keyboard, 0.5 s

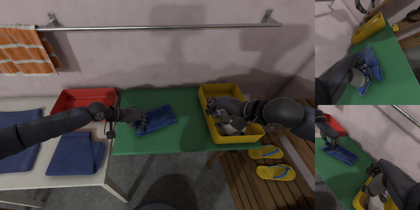R 210 444 309, -13 99 10, -38 -14 91, 33, tips 15 23 124, 21 71 125, 4 71 125, -12 72 122, -28 74 110. L -82 580 359, 19 98 8, -89 21 -40, 5, tips 17 -41 122, 22 -61 125, 4 -61 125, -12 -56 122, -27 -58 109. Base. Head 0 50. Camera 1417, 0 76 64, 100 0 0

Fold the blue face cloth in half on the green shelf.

R> x1 L> d3 r18 w1 x5
